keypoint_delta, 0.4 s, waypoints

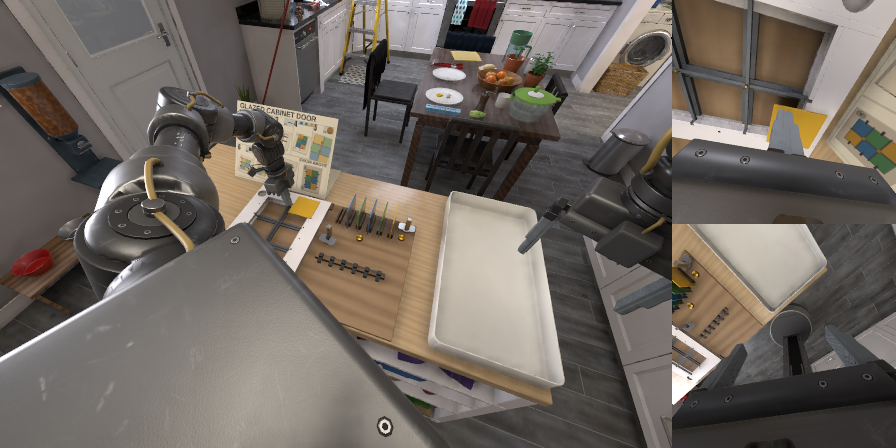R 319 309 176, 0 100 0, 67 0 -74, 110. L -172 660 661, 15 99 -5, 35 0 94, 0. Base. Head 48 50. Camera 1614, 0 77 64, 100 0 0

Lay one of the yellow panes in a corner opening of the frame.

R501500500 L551498497477503549450503477 B500500500 E499500
